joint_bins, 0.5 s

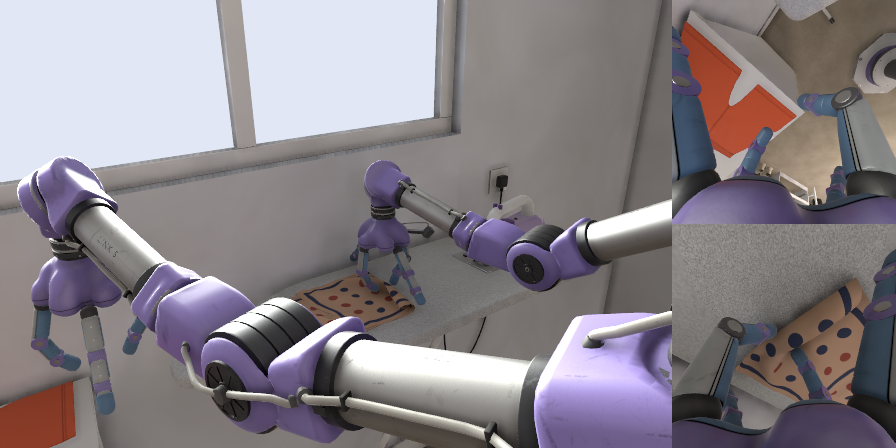R joints 49 10 56 56 -134 -28, 727 -361 906, -1 0 -100, 31 95 0, 37, tips 0 -28 179, 143 0 160, 0 29 179, -144 0 159. L joints 68 3 42 51 -134 117, 800 300 1043, 7 0 -100, -35 -94 -3, 60, tips 0 40 179, 145 0 158, 0 -39 179, -145 0 158. Camera 91 510 1491, 63 -69 -36, -75 -66 -4

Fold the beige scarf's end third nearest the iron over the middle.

128 128 128 128 128 128 24 128 133 128 128 128 128 128 122 128 128 128 128 128 128 128 128 128 128 79 128 128 128 128 128 128 128 128 128 128 128 128
